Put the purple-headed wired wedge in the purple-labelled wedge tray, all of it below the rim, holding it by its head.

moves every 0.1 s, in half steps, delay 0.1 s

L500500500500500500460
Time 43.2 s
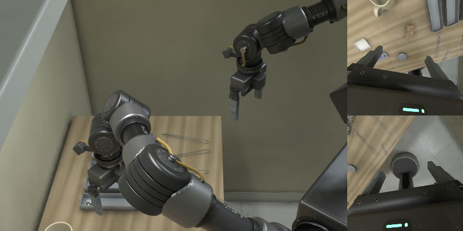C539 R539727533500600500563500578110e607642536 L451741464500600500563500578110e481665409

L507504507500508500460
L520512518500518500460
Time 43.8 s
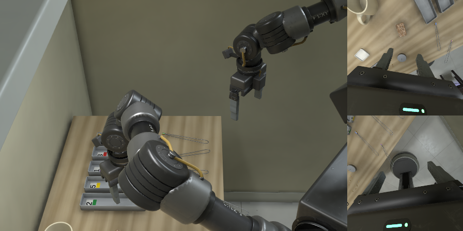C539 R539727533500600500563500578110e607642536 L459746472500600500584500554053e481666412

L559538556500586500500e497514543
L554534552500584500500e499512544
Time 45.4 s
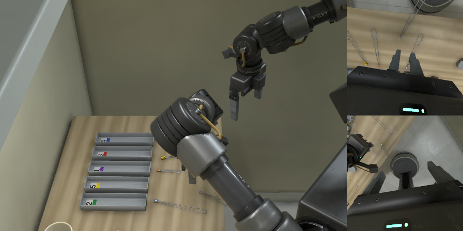C539 R538727533500600500563500578110e606642536 L501777512500600499474499403024e493675455

L523556522502546500500
L509546509500526500500e495536523
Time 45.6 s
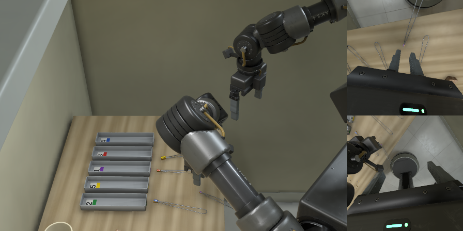C539 R539727533500600500563500578110e606642536 L505784516500600500454500411024e495679461

L502528502500510500500e487530510
hold
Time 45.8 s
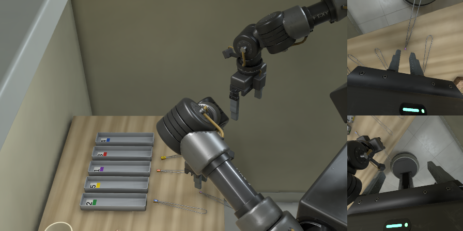C539 R539727533500600500563500578110e606642536 L505788516500600500447500415024e495682464

hold
hold
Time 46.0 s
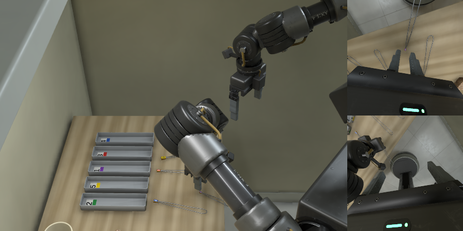C539 R538727533500600500563500578110e606642536 L505789516500600500447500415024e494684464

hold
L498514500
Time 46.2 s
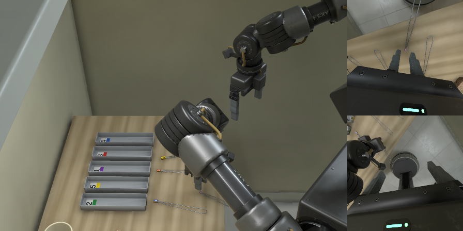C539 R539727533500600500563500578110e606642536 L505788516500600500447500415024e494684464

L498530498
L500538498
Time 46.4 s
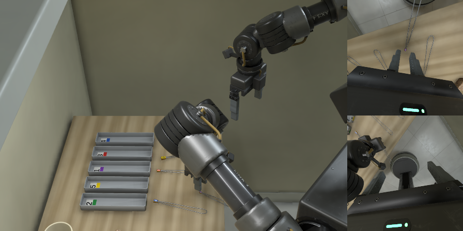C539 R539727533500600500563500578110e607642536 L505790516500600500447500415024e494685464

L500536500
L500530500
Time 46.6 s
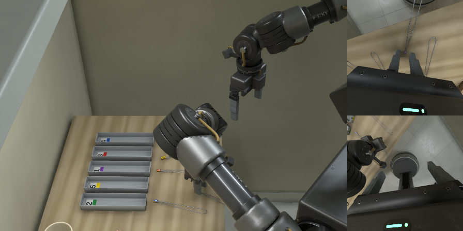C539 R538727533500600500563500578110e607642536 L505794516500600500447500415024e493688465

L500522500
hold
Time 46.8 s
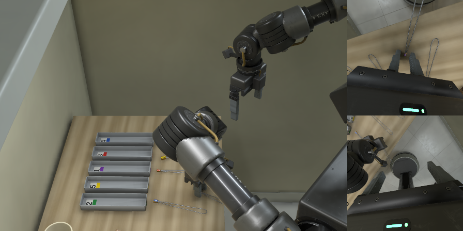C539 R539727533500600500563500578110e607642536 L505797516500600500447500415024e493690466

L500506500
hold
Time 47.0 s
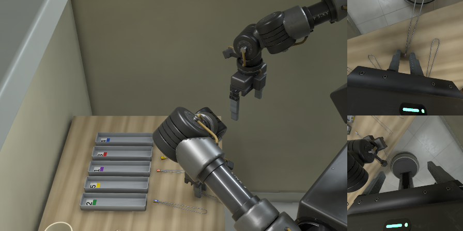C539 R539727533500600500563500578110e606642536 L505797516500600500448500415024e492691466

hold
L500506500500500500476
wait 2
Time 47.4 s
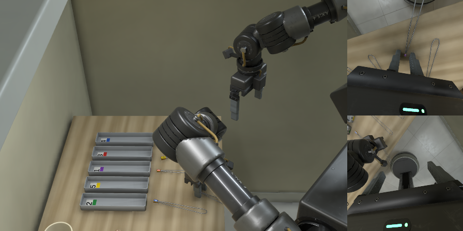C539 R539727533500600500563500578110e606642536 L505797516500600500448500415024e492691466

hold
hold
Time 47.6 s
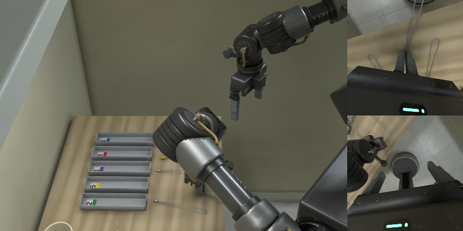C539 R539727533500600500563500578110e606642536 L505797516500600500448500415006e492691466

hold
L500496500
L500478500
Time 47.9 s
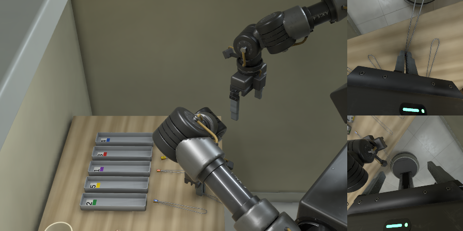C539 R539727533500600500563500578110e606642536 L505797516500600500447500415006e492691466

L498450502500506500500
L492426503500516500500
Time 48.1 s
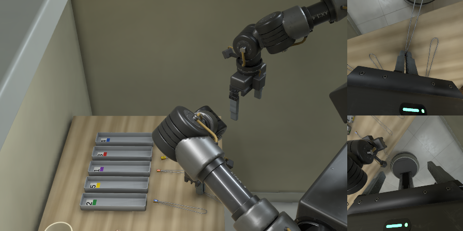C539 R538727534500600500563500578110e607642536 L505795516500600500447500415006e493690466

L481424508498534498500
L468444516496554498500e515472494
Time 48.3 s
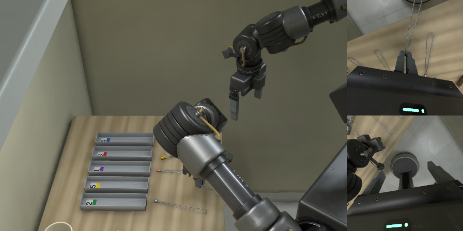C539 R539727533500600500563500578110e607642536 L504786517500600500441500419006e494685464

L460468523496568498500e509496507
L454484523496572500500e506510513
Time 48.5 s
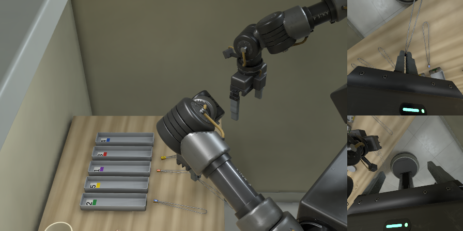C539 R539727533500600500563500578110e607642536 L500781518501600498425499433006e495681463

L456492523496572500500e506516517
L458498521496572500500e506522519
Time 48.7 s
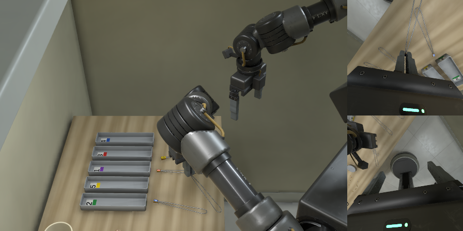C539 R538727533500600500563500578110e606642536 L495780521500600497411499454006e496682464

L460500521496572502500e504526520
L460500519498572502500e502526518
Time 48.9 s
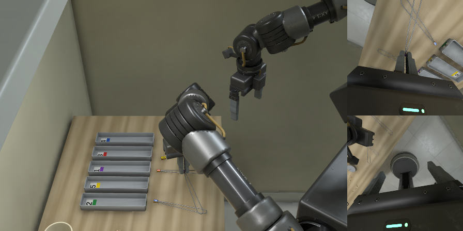C539 R539727533500600500563500578110e606642536 L491780523499600496402498478006e497684466

L460500521498574502500e502526518
L460500521498574502500e502528518
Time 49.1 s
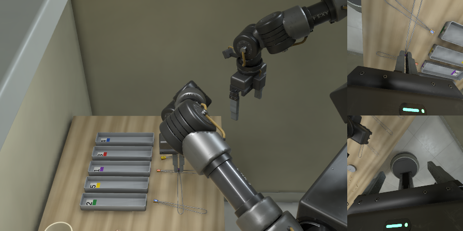C539 R539727533500600500563500578110e607642536 L487780525497600495400498504006e497687468

L462500520496574504500e504530520
L462500520496572504500e508524517
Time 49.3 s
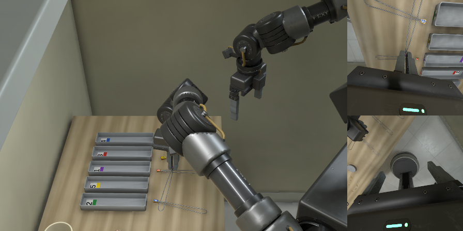C539 R538727533500600500563500578110e607642536 L483780527496600495404497529006e497690470

L462500520498574504500e506520515
L460500523498574504500e505518511
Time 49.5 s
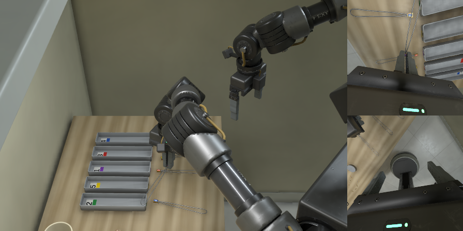C539 R538727533500600500563500578110e607642536 L479780529493600496415496552006e498693472

L458500523500574504500e501522512
L458500523500572504500e501520510
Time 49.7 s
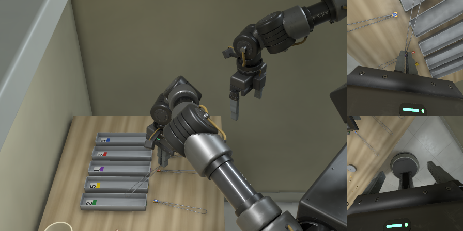C539 R539727533500600500563500578110e607642536 L475780532491600498431495573006e498694473

L456502523500572504500
L455502525501572506500
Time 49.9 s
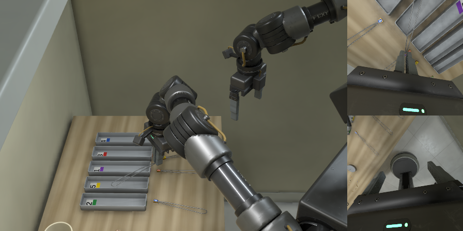C539 R538727533500600500563500578110e607642536 L470780535489599501457494590006e499697475

L455504527500568504500
L457506525502560504500
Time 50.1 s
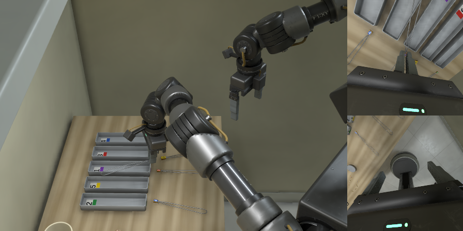C539 R539727533500600500563500578110e607642536 L466780537488599503475494597006e499698475

L464512520502544502500
L473516513502528502500
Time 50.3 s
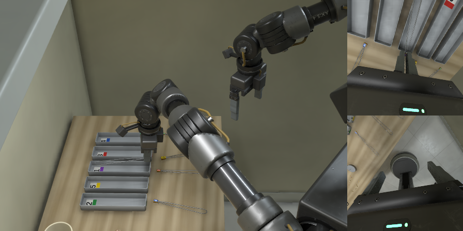C539 R539727533500600500563500578110e607642536 L462781539488599506495493600006e500700477

L487514510500514502500
L494508505500506502500
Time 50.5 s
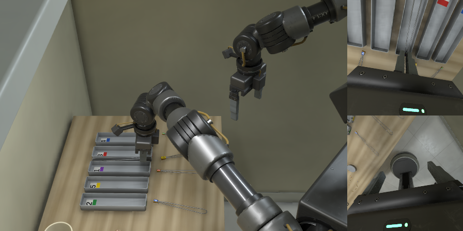C539 R538727533500600500563500578110e607642536 L459783540488599507504493600006e500703478

hold
hold
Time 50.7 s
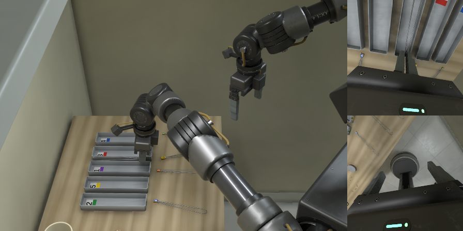C539 R539727533500600500563500578110e607642536 L459784541488599507505493600006e500703478

hold
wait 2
L502510500
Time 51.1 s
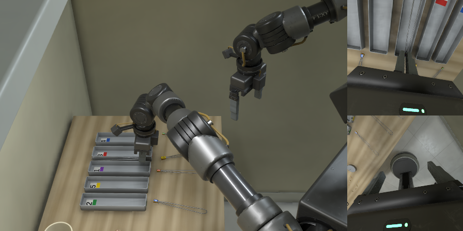C539 R538727533500600500563500578110e607642536 L459784541488599507505493600006e500703478

L500524498
L500538498500502500500
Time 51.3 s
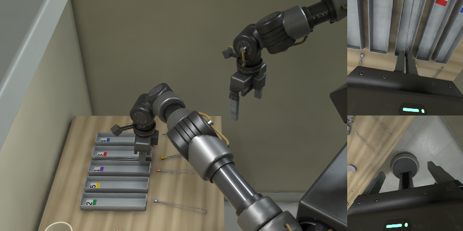C539 R539727533500600500563500578110e607642536 L459784541488599507505493600006e500703478

L498542498
L500538498500502500500
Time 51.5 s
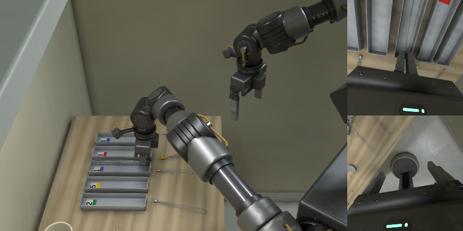C539 R539727533500600500563500578110e607642536 L459788540488599507505493600006e499705478

L500530500
L502524500
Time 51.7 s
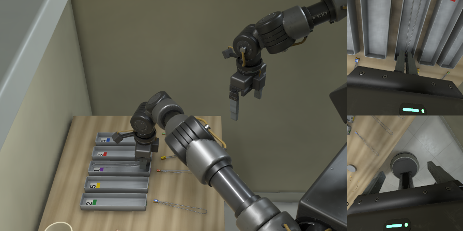C539 R538727533500600500563500578110e607642536 L459792540488599507506493600006e498708478

L500516500
hold
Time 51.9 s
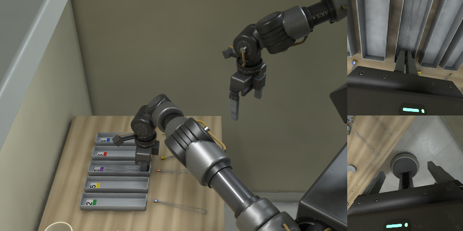C539 R539727533500600500563500578110e607642536 L459794540488599507506493600006e498709478

hold
hold
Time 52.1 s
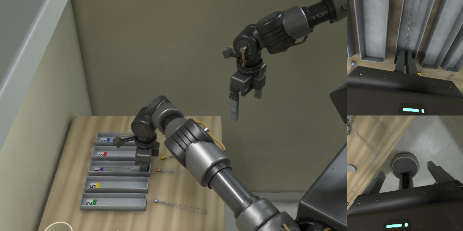C539 R539727533500600500563500578110e607642536 L459795540488599507506493600006e498710478

L500500500500502500510
L500500500500502500509
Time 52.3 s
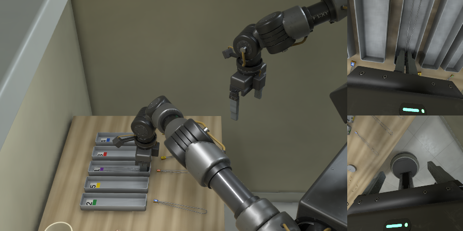C539 R539727533500600500563500578110e607642536 L459795540488599507506493600006e498710478

hold
hold
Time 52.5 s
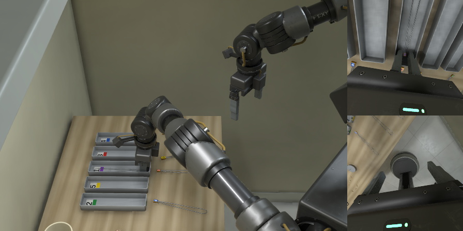C539 R539727533500600500563500578110e607642536 L459796540488599508507493600016e498710478

L500498500
L500486500
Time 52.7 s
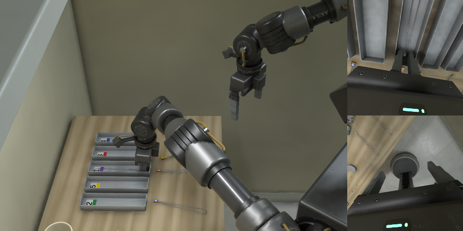C539 R539727533500600500563500578110e607642536 L459795540488599508507493600015e498710478

L500472500
L502448500
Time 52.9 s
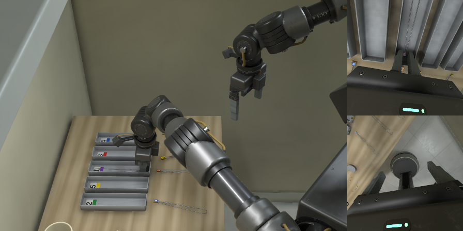C539 R538727533500600500563500578110e607642536 L459794540488599508507493600015e498709478

L502430498
L504418498
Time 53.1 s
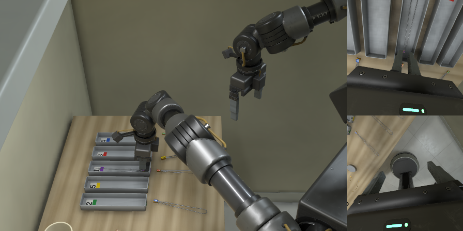C539 R538727533500600500563500578110e607642536 L459788540488599508507493600015e498706478

L506418495
L507428495
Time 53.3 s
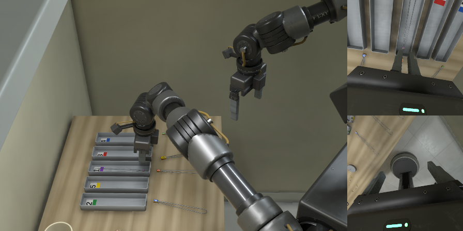C539 R539727533500600500563500578110e606642536 L460780540488599508507493600015e499701477

L507440495
L506458495
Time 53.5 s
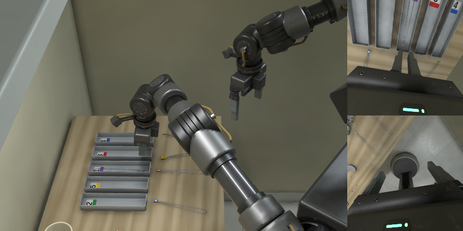C539 R539727533500600500563500578110e606642536 L460773540488599508507493600015e501696476

L502472498
L502486498
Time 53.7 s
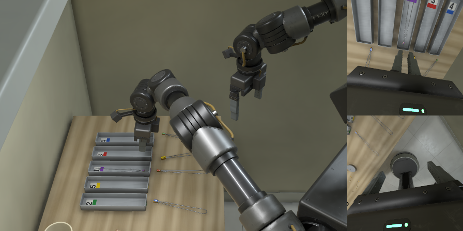C539 R539727533500600500563500578110e606642536 L461769539488599508507493600015e502693475

hold
hold
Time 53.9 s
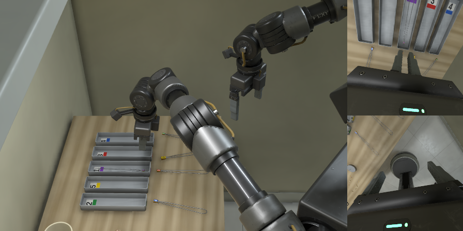C539 R539727533500600500563500578110e607642536 L461767539488599508507493600015e502692475

hold
hold
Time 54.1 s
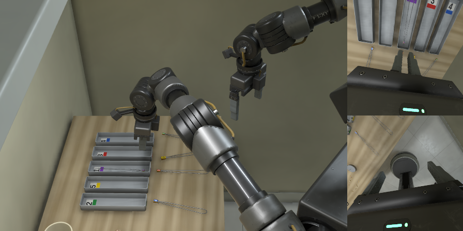C539 R539727533500600500563500578110e607642536 L461767539488599508507493600015e502692475

hold
hold
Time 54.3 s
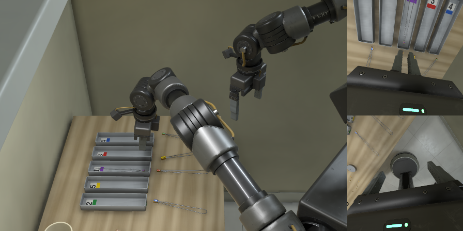C539 R539727533500600500563500578110e607642536 L461768539488599508507493600015e502692475

hold
hold
